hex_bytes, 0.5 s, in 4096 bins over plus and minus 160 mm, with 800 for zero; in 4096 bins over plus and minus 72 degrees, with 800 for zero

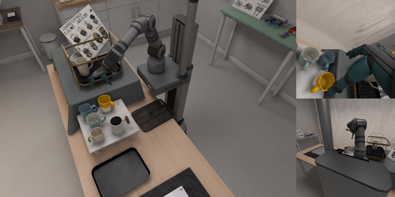R -260 699 740, 0 100 3, -100 0 -2, 81, tips 12 -12 103, 18 91 104, 3 91 104. Base. Camera 1095, -1 74 67, 100 1 0

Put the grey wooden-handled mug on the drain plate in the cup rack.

C355A7C3F80181B850001800800800800800800800800800800800800
